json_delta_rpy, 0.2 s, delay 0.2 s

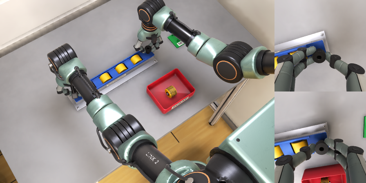R 604 -111 74, 0 0 -100, -22 -98 0, 16, tips 0 -16 144, 12 17 146, -12 17 145. L 622 216 74, 0 0 -100, 39 92 0, 17, tips 0 17 145, 12 -17 146, -12 -17 146. Base. Camera 113 372 1127, 32 -29 -90, -63 -78 3

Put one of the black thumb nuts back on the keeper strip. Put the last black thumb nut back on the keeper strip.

{"right": {"position": {"x": 0.2, "y": -0.8, "z": -0.1}, "rotation": {"roll": 0.1, "pitch": 0.1, "yaw": -22.0}, "grip": 0.01}, "left": {"position": {"x": 0.6, "y": -0.8, "z": 0.0}, "rotation": {"roll": 0.3, "pitch": -0.1, "yaw": -22.0}, "grip": 0.02}}
